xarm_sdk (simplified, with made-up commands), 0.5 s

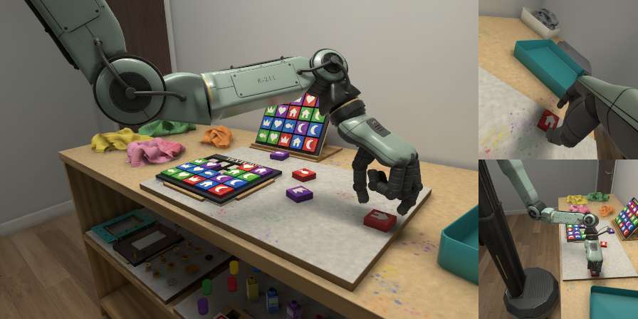R 538 -367 70, 0 0 -100, -5 -100 0, 32, tips 19 21 148, 20 92 150, 8 52 89, -14 48 80. Base. Camera -26 -542 348, 68 65 -33, 68 -73 -5
arm.set_servo_cartesian([537.6, -367.1, 69.7, 179.9, -0.2, -2.7])
arm.set_gripper_position(236)
arm.move_thumb(19.0, 20.9, 148.2)
arm.move_index(19.7, 91.8, 149.8)
arm.move_middle(8.3, 52.1, 89.2)
arm.move_ring(-13.7, 48.4, 79.7)
base.move(0.0, 0.0, 0.0)

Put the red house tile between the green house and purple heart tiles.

arm.set_servo_cartesian([538.0, -366.8, 45.9, 179.9, -0.2, -2.6])
arm.set_gripper_position(238)
arm.move_thumb(19.1, 20.7, 148.2)
arm.move_index(19.7, 91.6, 149.8)
arm.move_middle(8.3, 52.1, 89.3)
arm.move_ring(-13.8, 48.4, 79.8)
